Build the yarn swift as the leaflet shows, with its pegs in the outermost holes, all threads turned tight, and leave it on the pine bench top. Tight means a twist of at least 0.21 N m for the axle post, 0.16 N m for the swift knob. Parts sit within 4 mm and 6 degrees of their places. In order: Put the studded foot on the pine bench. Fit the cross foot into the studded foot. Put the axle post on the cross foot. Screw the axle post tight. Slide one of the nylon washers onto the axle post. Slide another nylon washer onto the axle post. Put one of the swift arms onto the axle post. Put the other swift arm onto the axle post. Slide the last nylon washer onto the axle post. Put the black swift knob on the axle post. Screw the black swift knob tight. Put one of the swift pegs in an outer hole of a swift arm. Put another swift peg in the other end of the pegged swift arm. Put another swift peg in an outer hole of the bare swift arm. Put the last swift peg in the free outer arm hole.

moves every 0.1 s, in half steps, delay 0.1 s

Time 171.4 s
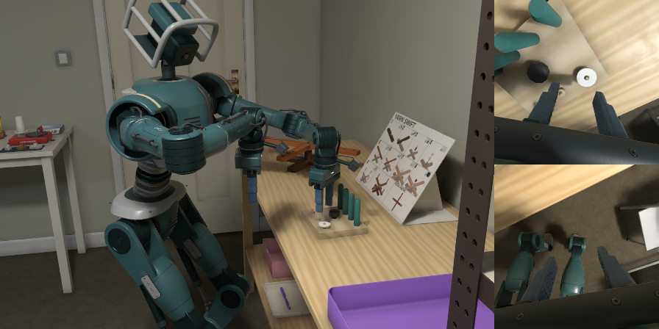C517 R499626567500600501497501400058e464572500 L551649590500600501438501421048e539600666

L502536495
L502514499498500501500
hold
hold
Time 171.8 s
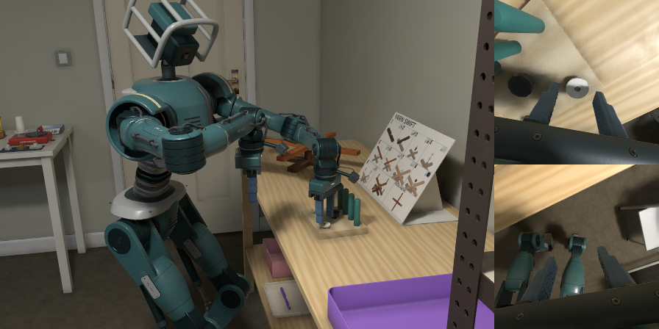C517 R499626567500600501497501400058e464572500 L552655588500600500437500422048e537603662

hold
hold
L497518499
L497534499500500500494
L497528499
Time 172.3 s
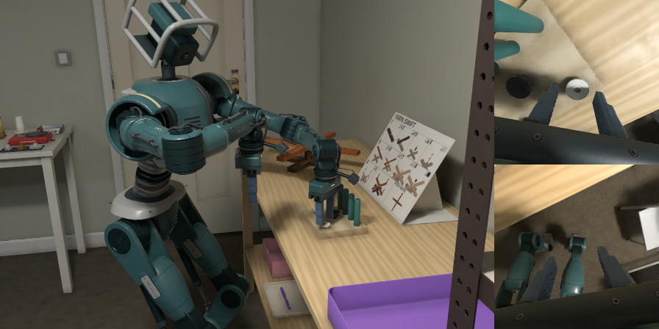C517 R499626567500600501497501400058e464572500 L551657588500600500437500422048e537603662

L500510500500500500494
hold
L500500500500500500494
hold
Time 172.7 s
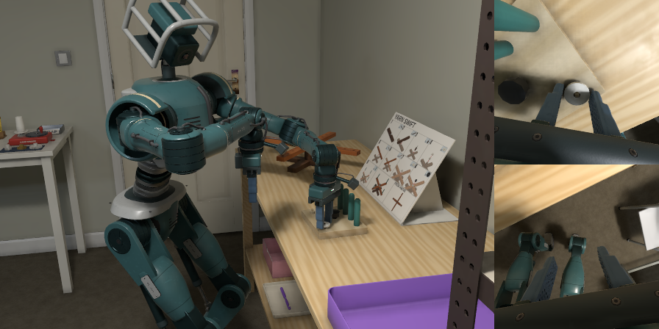C517 R499626567500600501497501400058e464572500 L551659588500600500437500422034e536605662

L500500500500500500494
hold
L500500500500500500494
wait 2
L500496500
L500490500
L500482500
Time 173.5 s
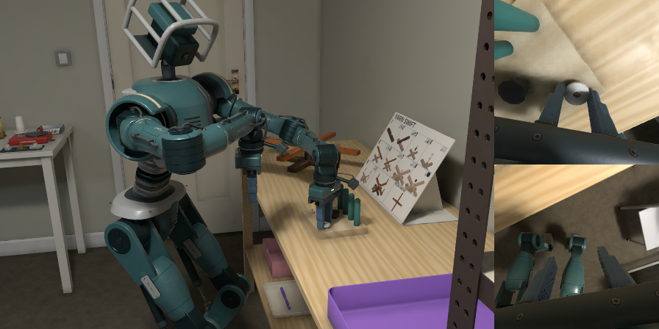C517 R499626567500600501497501400058e464572500 L551659588500600500437500422033e536605662

L501476502
L501462511500498500500
L502452526500494500500
L503458566500482500500e512484566
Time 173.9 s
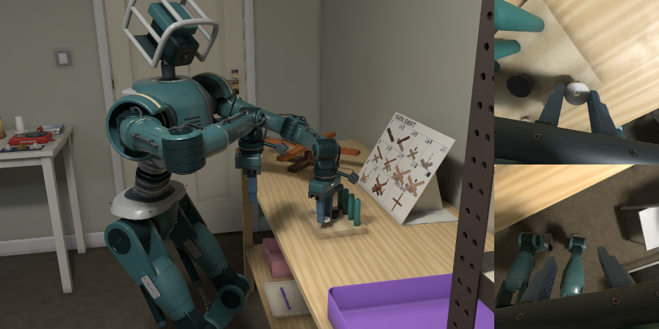C517 R499626567500600501497501400058e464572500 L551654589500600500438500422033e537603663

L506474605500472500500e507492603
L508484627500468500500e497498622
L508486631501468502500e486496623
L507488630501468502500e477490619
